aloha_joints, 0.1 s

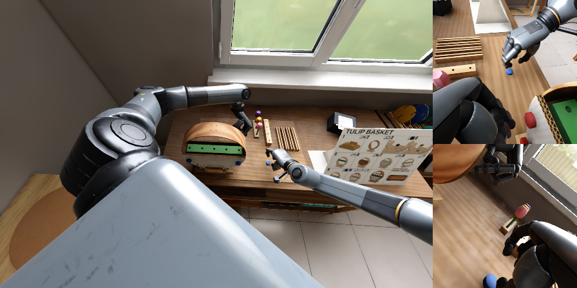R joints 70 35 -117 77 -53 -15 148, 534 36 60, 16 18 -97, 63 74 24, 20, tips 17 21 107, 26 71 109, 6 44 75, -13 40 67. L joints 39 55 -50 84 99 -76 -9, 495 223 134, -66 -9 -75, -57 71 42, 0, tips 24 -44 81, 24 -48 124, 6 -44 75, -13 -40 67. Torso joints 734. Base. Head 40 58. Camera 104 43 734, 41 34 -84, 64 -77 0
[0.676, 0.963, -0.865, 1.474, 1.726, -1.320, -0.153, 0.00, 0.024, -0.044, 0.081, 0.024, -0.048, 0.124, 0.006, -0.044, 0.075, -0.013, -0.040, 0.067, 1.229, 0.605, -2.048, 1.349, -0.926, -0.260, 2.579, 0.20, 0.017, 0.021, 0.107, 0.026, 0.071, 0.109, 0.006, 0.044, 0.075, -0.013, 0.040, 0.067, 0.734, 0.000, 0.000, 0.000, 0.691, 1.006]

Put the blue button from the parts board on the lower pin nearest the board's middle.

[0.675, 0.963, -0.866, 1.474, 1.726, -1.319, -0.153, 0.00, 0.024, -0.044, 0.080, 0.024, -0.047, 0.124, 0.006, -0.043, 0.076, -0.013, -0.040, 0.067, 1.336, 0.536, -2.198, 1.395, -0.483, -0.343, 2.454, 0.21, 0.017, 0.021, 0.107, 0.027, 0.071, 0.109, 0.006, 0.044, 0.075, -0.013, 0.040, 0.067, 0.734, 0.000, 0.000, 0.000, 0.691, 1.005]
